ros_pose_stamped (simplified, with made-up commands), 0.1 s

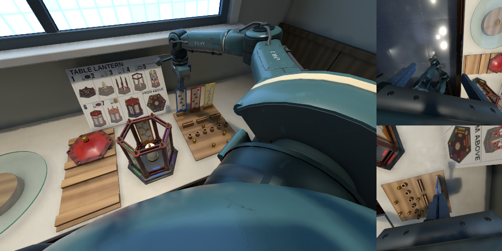R 507 -498 964, 0 0 -100, 89 -45 0, 3. L 300 332 1200, -1 0 -100, 70 -71 0, 110. Base. Head -49 48. Camera 81 -60 1370, 44 -51 -74, -76 -66 0
right_pose: {position: {x: 0.5072, y: -0.4975, z: 0.9636}, orientation: {x: 0.851, y: 0.526, z: 0.001, w: 0.000}}
right_gripper: {position: 0.0028}
left_pose: {position: {x: 0.2996, y: 0.3317, z: 1.1996}, orientation: {x: 0.925, y: 0.379, z: -0.004, w: 0.000}}
left_gripper: {position: 0.1100}
base: {forward: 0.0000, left: 0.0000, turn_left: 0.000}
head: {pan: -0.856, tilt: 0.832}

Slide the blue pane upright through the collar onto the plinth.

right_pose: {position: {x: 0.5067, y: -0.4940, z: 1.0056}, orientation: {x: 0.851, y: 0.525, z: 0.001, w: 0.000}}
right_gripper: {position: 0.0000}
left_pose: {position: {x: 0.2994, y: 0.3319, z: 1.1997}, orientation: {x: 0.925, y: 0.379, z: -0.004, w: 0.000}}
base: {forward: -0.0001, left: 0.0001, turn_left: 0.000}
head: {pan: -0.855, tilt: 0.832}
